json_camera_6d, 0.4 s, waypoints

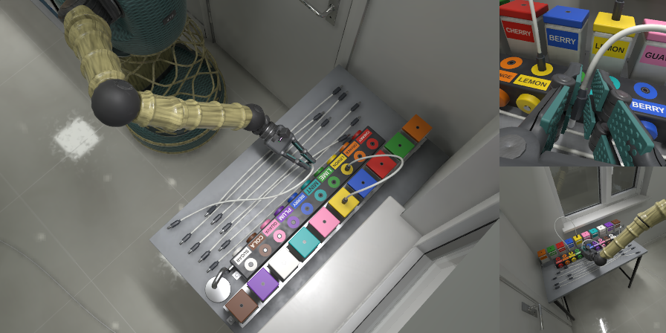R 184 -14 1582, 78 61 14, -61 79 -4, 14. Base. Camera 1630, -2 -32 -95
{"arm": {"position": [0.184, -0.014, 1.582], "rotation": [0.134, 0.051, -0.990, -0.611, 0.791, -0.042], "gripper": 0.014}, "base": [0.000, 0.000, 0.000]}

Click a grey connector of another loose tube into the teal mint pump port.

{"arm": {"position": [0.204, 0.033, 1.566], "rotation": [-0.011, -0.278, -0.960, -0.701, 0.687, -0.191], "gripper": 0.000}, "base": [-0.001, 0.000, 0.000]}
